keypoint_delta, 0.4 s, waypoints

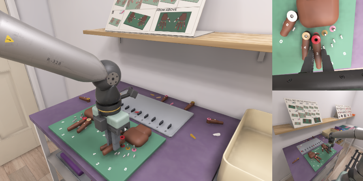R -79 364 398, 0 100 -1, 74 -1 -67, 16. Base. Camera 414, -1 42 91, 100 2 0

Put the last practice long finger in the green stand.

R500506500512500489488500511
